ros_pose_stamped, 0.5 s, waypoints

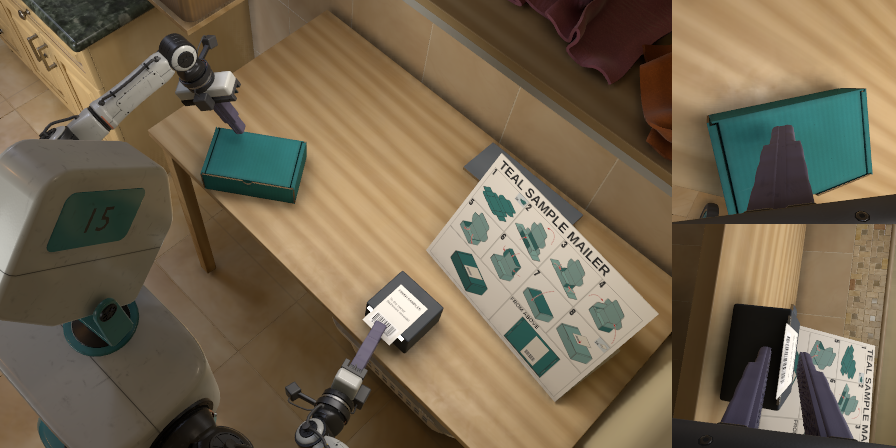R 462 -198 78, 95 26 -20, 21 -1 98, 28. L 603 358 115, 26 -28 -93, 50 -78 37, 0. Base. Camera 15 -469 1430, 37 32 -87, 69 -73 2
right_pose: {position: {x: 0.4619, y: -0.1978, z: 0.0783}, orientation: {x: 0.490, y: 0.599, z: 0.517, w: 0.367}}
right_gripper: {position: 0.0282}
left_pose: {position: {x: 0.6027, y: 0.3575, z: 0.1150}, orientation: {x: 0.940, y: 0.280, z: 0.084, w: 0.174}}
left_gripper: {position: 0.0000}
base: {forward: 0.0000, left: 0.0000, turn_left: 0.000}

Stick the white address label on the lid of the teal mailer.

right_pose: {position: {x: 0.4635, y: -0.1976, z: 0.0801}, orientation: {x: 0.488, y: 0.601, z: 0.514, w: 0.369}}
right_gripper: {position: 0.0040}
base: {forward: -0.0001, left: 0.0000, turn_left: 0.000}
